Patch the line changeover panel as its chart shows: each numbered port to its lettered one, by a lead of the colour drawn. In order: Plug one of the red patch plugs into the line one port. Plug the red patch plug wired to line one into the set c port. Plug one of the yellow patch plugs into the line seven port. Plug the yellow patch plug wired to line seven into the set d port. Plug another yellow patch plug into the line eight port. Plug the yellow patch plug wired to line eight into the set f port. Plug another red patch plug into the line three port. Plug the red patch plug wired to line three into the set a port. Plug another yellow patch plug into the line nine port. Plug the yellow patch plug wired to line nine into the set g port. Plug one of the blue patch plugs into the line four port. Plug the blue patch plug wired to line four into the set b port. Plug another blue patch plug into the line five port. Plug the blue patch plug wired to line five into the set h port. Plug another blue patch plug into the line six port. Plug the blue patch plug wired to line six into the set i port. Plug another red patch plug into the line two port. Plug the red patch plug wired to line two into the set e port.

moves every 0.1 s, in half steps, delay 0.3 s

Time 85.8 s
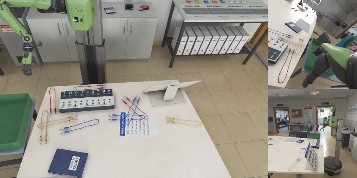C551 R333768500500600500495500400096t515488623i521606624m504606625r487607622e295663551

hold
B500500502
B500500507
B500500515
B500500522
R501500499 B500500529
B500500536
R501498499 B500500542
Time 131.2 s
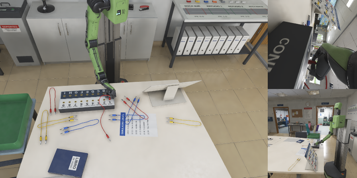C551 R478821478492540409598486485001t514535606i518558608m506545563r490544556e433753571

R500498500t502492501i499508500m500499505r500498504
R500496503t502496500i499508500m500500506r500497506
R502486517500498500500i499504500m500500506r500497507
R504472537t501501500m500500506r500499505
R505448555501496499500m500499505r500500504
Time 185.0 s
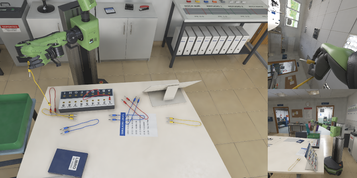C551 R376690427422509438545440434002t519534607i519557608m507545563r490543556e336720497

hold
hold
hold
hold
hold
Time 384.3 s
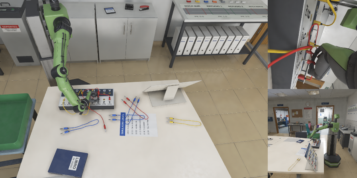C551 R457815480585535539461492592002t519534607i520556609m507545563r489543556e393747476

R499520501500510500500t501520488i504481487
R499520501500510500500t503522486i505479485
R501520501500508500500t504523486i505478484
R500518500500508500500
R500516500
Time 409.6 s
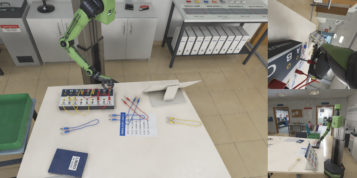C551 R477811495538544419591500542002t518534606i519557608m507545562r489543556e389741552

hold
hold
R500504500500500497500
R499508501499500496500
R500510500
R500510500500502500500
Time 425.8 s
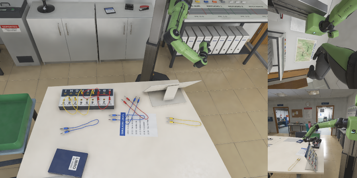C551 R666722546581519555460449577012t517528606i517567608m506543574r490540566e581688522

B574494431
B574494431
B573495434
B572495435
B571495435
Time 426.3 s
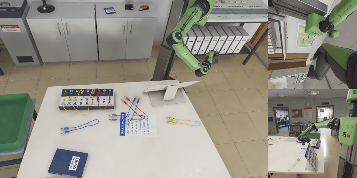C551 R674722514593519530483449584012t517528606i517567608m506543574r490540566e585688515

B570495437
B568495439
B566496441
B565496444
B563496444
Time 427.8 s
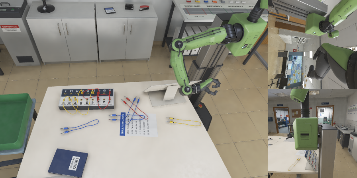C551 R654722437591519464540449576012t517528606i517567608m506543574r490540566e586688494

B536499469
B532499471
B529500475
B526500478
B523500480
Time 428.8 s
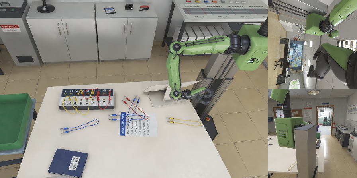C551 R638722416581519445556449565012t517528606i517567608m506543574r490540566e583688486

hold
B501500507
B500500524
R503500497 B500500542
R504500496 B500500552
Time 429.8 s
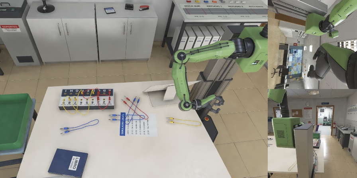C551 R652722403589519458546449573012t517528606i517567608m506543574r490540566e587688467

hold
hold
hold
hold
hold
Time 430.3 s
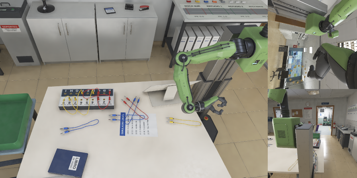C551 R654722402590519460544449574012t517528606i517567608m506543574r490540566e588688462

hold
R500494500e500494500
R501486499e500486500
R501486501e500486500
R501492501
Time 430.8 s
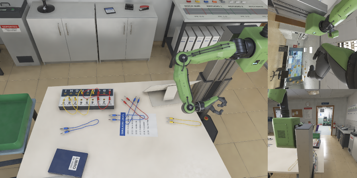C551 R654722402589519460544449574012t517528606i517567608m506543574r490540566e588688462

hold
hold
R502520487494514500500
R504540475489528502500
R504564463483544505500
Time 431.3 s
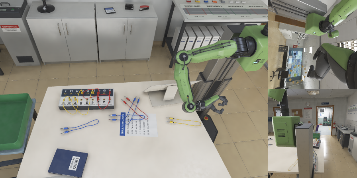C551 R654720402590519460544449574012t517528606i517567608m506543574r490540566e588686462

R499584455480556508500
R489600453480564516500
R477608455481566523500
R467614462483566532500
R458618470490564539500
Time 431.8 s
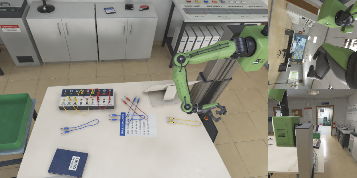C551 R653735392568515428571461559012t517528606i517567608m506543574r490540566e590696469

R451618480497558547500
R445616491501554551500
R442614505507548554500
R440612515512544557500
R438606522519540559500
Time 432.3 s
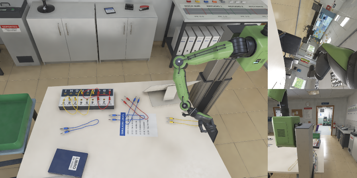C551 R640766383511518402599497511012t517528606i517567608m506543574r490540566e597713483

R438602531526534560500
R442594541532528560500
R446588548538522561500
R452580554543516558500
R457574557549510555500
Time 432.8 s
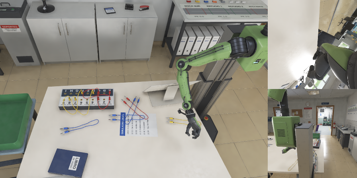C551 R622796389463525411584551480012t517528606i517567608m506543574r490540566e608726494

R466566560555506550500
R474556560558502544500
R483548560564498539500
R488540560567496533500
R497532561569492526500
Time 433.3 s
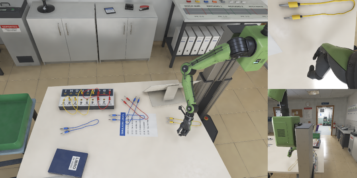C551 R609817404439535429545589506012t517528606i517567608m506543574r490540566e620737495

R505526561572490518500
R515520560573490511500
R522512559572488504500
R531504559572488498500
R536498556571490491500
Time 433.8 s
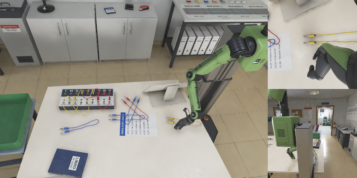C551 R607827422432558454519574564012t517528606i517567608m506543574r490540566e631745488

R540494548565490488500
R540490539556492486500
R533488529543496487500
R523490519530496491500
R512494507516498493500
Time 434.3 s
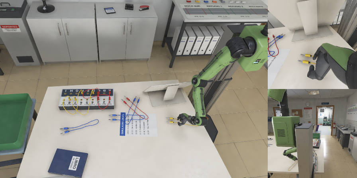C551 R617829439441580492512519597012t517528606i517567608m506543574r490540566e642750479

R503498503
hold
hold
hold
hold
hold
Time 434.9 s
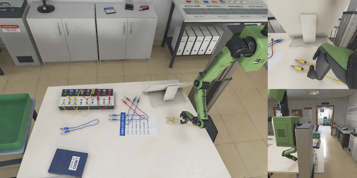C551 R622827443446584506510500599012t517528606i517567608m506543574r490540566e645751475

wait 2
R489512497
R479526495
R476536492
R475540494
R476536495499500499500
R480530497
R483522499499500499500
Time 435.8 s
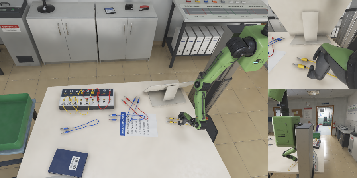C551 R618832442446584506510500599012t517528606i517567608m506543574r490540566e646751470

R482514501
R479506501
R479502501501498501500
R479500501
R480502502
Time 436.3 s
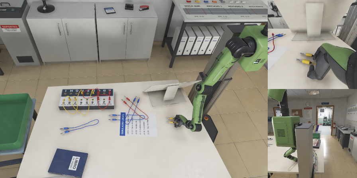C551 R612839441447585506511500599012t517528606i517567608m506543574r490540566e646750462

R487506501
R496510501
R499510501499500499500
hold
hold
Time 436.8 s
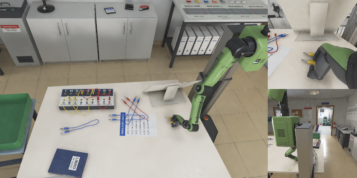C551 R607840442447584506510500599012t517528606i517566607m506543574r490540566e644749459

hold
Rt501499501
Rm501501501
hold
Rt500499501
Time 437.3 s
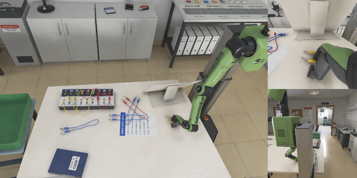C551 R607841442447585505510500599012t517528606i517566608m506543574r490540566e645748458

Rm500500501
hold
hold
hold
Rt499499500m499500501
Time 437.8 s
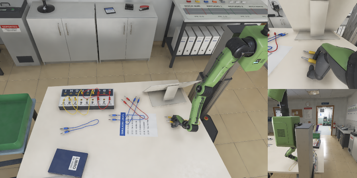C551 R607841442447585505510500599013t518527606i517566608m507544574r490540566e645748458

Rt499505500i500495500m499500500
hold
Rt500504500
Rt500502500i500499500
Rt500502500i500501500
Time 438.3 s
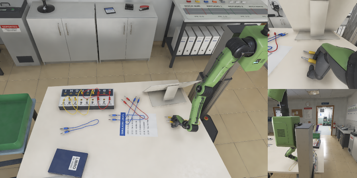C551 R607841442447585505510500599010t518529606i518564608m506544574r490540566e645748458

hold
Rt500503500
hold
Rt500503500
Rt499502500
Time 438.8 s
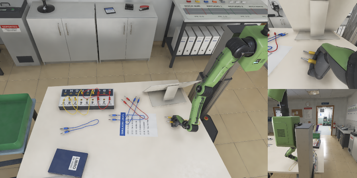C551 R607841442447585505510500599005t518533606i518563608m506543574r490540566e645748458

hold
Rt499501500
hold
Rt500499499i500498499
Rt500501498i501496498m500500497r500500497
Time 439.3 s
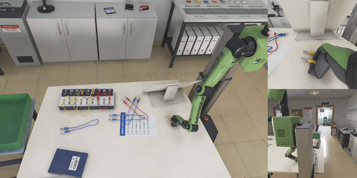C551 R607841442447585505510500599003t518536606i518564608m506544574r490540566e645748458

Rt500502498i501495498
Rt500502499i500497499m500500497r500500497
Rt500501500m501500497r500500497
Rm501500497
Ri500499500m500500497r500500497
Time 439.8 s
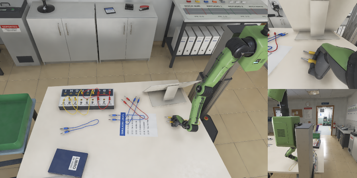C551 R607841442447585505510500600002t518536605i518561607m506544571r490541563e645748458

Rr500501498
R500496500t500502499i500497499r500501499
R500490500501500501500t500506497i501494497
R499480499501500504500t501508496i502492496m500501498r500501499
R499472499t501508496r500501498
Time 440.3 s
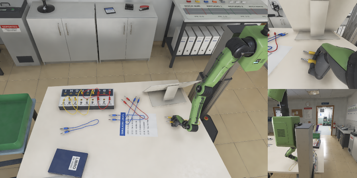C551 R607841442447585505510500600002t518536606i518562607m506544567r490541559e645748458

R503468500498500507500i501492497m500501497r500501497
R507462496491504511500
R514458492484510518500t501508496i501491496
R523456487474518522500t501511495i502489495m500500499
R530456485467526526500t501513493i502487493
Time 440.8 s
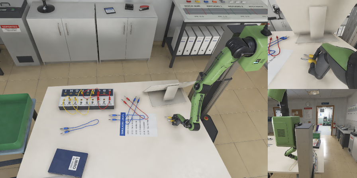C551 R607835441443582505510501599001t518537605i518560607m506545564r490543557e643749464

R534452487460532527500t502515492i503486492
R537444487455536528500t502517490i503484490
R537436490451538527500t503518489i504483489
R536430491447540525500
R531424493445542524500t503519489i503482489
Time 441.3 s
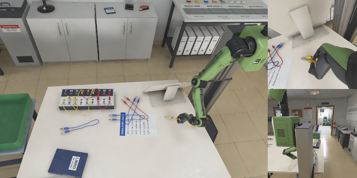C551 R614821437426567497528535590000t518537605i518560607m506545563r490543556e640749476

R524420494446542521500
R520418492443542518500
R514416492443542515500
R506414489442540514500
R500410486439538511500
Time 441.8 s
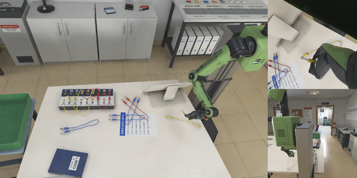C551 R622800435413549499543578545000t518538605i518560607m506545563r490543556e636747487

R492406480437536509500
R484404471437534509500
R472400461436532511500
R461396449439528514500
R455400438444520517500
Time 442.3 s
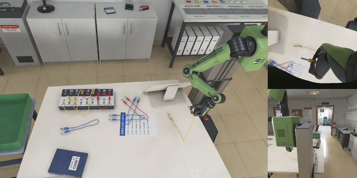C551 R623775431409541506539590479000t518538605i518560607m506545563r490543556e624740492

R451404431450516517500
R450404429456512520500t503517489i504482489r500501499
R451402428458510520500t502513492i503486492m500501499
R453402429461508520500t501509495i502489495
R454400431463508519500t501508496i502491495
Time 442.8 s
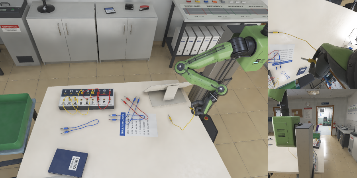C551 R612747416405532506519568429000t518538605i518560607m506545563r490543556e602721479

R458398432463506519500t501511494i502489494
R462394437465504519500t502514493i503487493m500499500
R468390442465502519500t502516491i503485492
R473386445464502517500t503517490i503483490
R478384450464502514500t503517489
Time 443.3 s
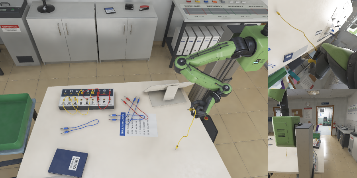C551 R600720396402517504503540408001t518537605i518560607m506546562r490544555e591698463

R484380457462502509500
R493374469459502503500t503519488i504482489
R499370479458500499500
R500372486456498497500
R500374494456496497500
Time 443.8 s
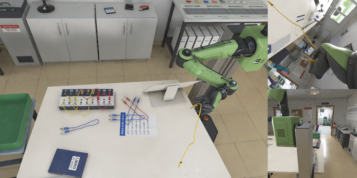C551 R593687383400507503497506400000t517538605i518560607m506545562r490544555e589677455

R500380500459494497500
R500390503462494497500
R501400507465492497500
R503410509469492499500
R503422509472492499500
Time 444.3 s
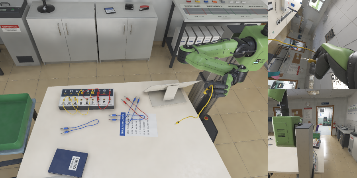C551 R593653380401512497499467406000t517538605i518560607m506545562r490544555e589669454

R504430510475492499500
R502440511479492501500
R502450511482494501500
R501460510484496501500
R501470507490496501500t503518489
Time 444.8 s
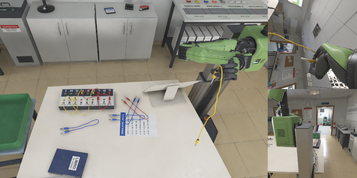C551 R593631383402512486505442418000t517538605i518560607m506545562r490544555e589665455

Rt502514492i503486492
R503496500499500501500t502510495i502490495m500501499r500500499
Rt501508496i501492496m500501500
R501500501r499500500
Rm500500501
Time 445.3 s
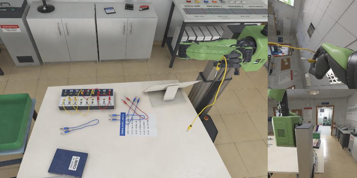C551 R593623384402510481508435424000t517538605i518560607m506545562r490544555e588664456

Ri502491496r500500501
hold
hold
hold
hold
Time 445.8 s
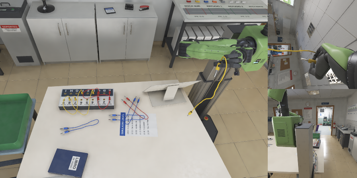C551 R593623384402510482508435424001t517537605i518560608m506546562r490544555e588663457

hold
hold
hold
hold
hold
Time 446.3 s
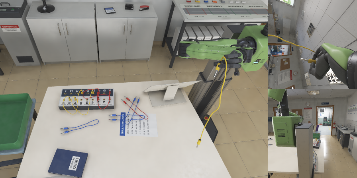C551 R593623384402510482508435425001t517537605i519560608m506546562r490544556e588663457

hold
B500500499
B500500490
B500500474
B500500458
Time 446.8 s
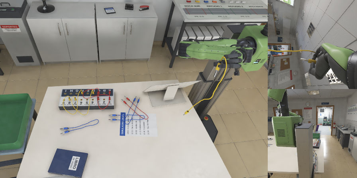C551 R593623384402510482508435425001t517537605i519560608m506546562r490544556e588663457

R497498506 B500500452
B500500458
B500500474
B499500492
B495500505
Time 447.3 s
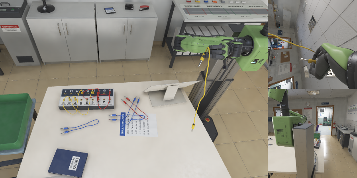C551 R579623400401510494498435424001t517537605i519560608m506546562r490544556e584663470

R504500496 B490500511
B484500516
B477500520
B471499525
R501498504 B467499530
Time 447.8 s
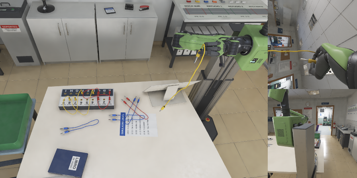C551 R578624403401509495498435424001t517537605i519560608m506546562r490544556e583663476

R503500500 B462499534
B457498538
B452498543
B448498545
B444498549
